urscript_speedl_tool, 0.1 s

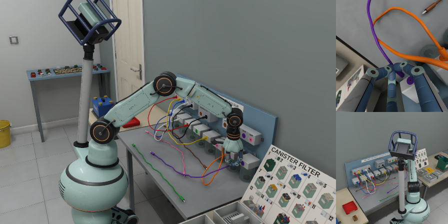R 309 752 1206, 3 100 3, 72 -4 69, 0, tips 0 -1 146, 9 7 145, -6 3 143. Base. Camera 871, 0 37 93, 100 0 0

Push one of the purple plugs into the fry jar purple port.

speedl(in_tool([-0.002, 0.019, 0.011, 0.00, 0.00, 0.00]), a=5)
rq_move(189)
set_thumb([0.000, -0.031, 0.050])
set_index([0.031, 0.020, 0.060])
set_middle([-0.031, 0.019, 0.060])
set_base([0.000, 0.000, 0.00])
